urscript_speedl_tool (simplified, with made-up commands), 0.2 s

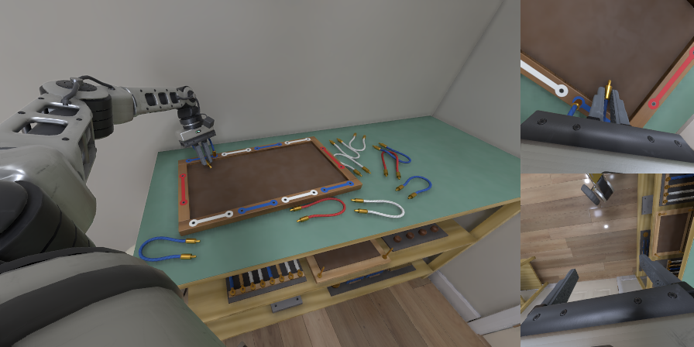R 387 245 -40, 0 100 0, -34 0 94, 110. L -189 415 542, 21 95 -22, -74 1 -67, 12. Base. Head 35 41. Camera 1299, 0 66 75, 100 0 0

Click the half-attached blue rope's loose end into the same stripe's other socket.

right: speedl(in_tool([0.000, 0.000, 0.000, 0.00, 0.00, 0.00]), a=5)
right: rq_move(0)
left: speedl(in_tool([0.006, 0.009, -0.058, 0.04, -0.56, 0.06]), a=5)
left: rq_move(255)
set_base([0.000, 0.000, 0.00])
set_head([0.00, 0.00])
